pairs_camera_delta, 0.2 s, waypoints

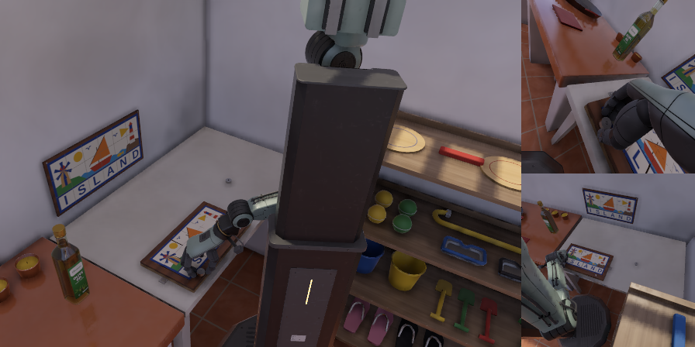R -199 322 1404, -7 80 59, -99 2 -15, 29, tips 20 32 148, 31 80 149, 8 80 150, -14 48 80. Base. Camera 1145, 8 -80 -59

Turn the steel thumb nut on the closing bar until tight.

position x=-1 y=+0 z=+0 rotation rx=+1.9 ry=-17.0 rz=-12.5 grip=+1 thumb thumb_x=+0 thumb_y=+0 thumb_z=+0 index index_x=+0 index_y=+0 index_z=+0 middle middle_x=+0 middle_y=+1 middle_z=+0 ring ring_x=+0 ring_y=+0 ring_z=-1 | base forward=+0 left=+0 turn_left=+0.0
